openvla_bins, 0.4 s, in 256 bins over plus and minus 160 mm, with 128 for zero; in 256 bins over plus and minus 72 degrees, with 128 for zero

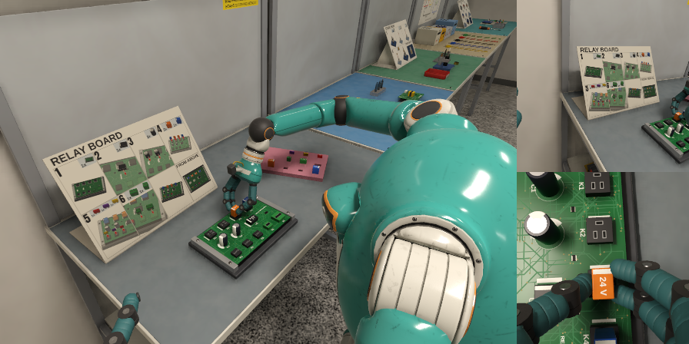R -65 103 941, -32 93 19, -77 -37 53, 10, tips 0 -14 144, 12 13 146, -12 13 146. L -215 173 355, -37 -45 81, 92 -26 28, 126, tips 0 75 145, 12 -74 147, -12 -74 147. Base. Camera 664, -1 -84 -55

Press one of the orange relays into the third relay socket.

128 123 125 128 128 128 24 128 111 135 128 141 133 128 142 134 128 128 128 128 128 128 255 128 128 128 128 128 128 128 128 128 128 128 128
